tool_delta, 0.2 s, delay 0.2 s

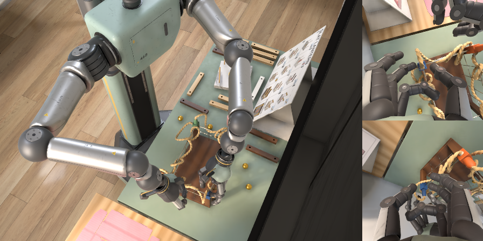R -74 1264 478, 36 93 11, -29 0 96, 24, tips 0 -22 145, 23 24 147, 0 20 147, -23 -21 97. L 19 1286 506, -33 89 -31, -69 0 73, 28, tips 0 25 145, 23 -48 147, 0 -21 146, -23 22 97. Base. Camera 1442, -5 85 52, 100 6 0

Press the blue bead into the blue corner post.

R500500500500500500501t500500500i500500499m500501500r500500501 L498500504500500500495t500497500i500499500m500501500r500500501 B500500500
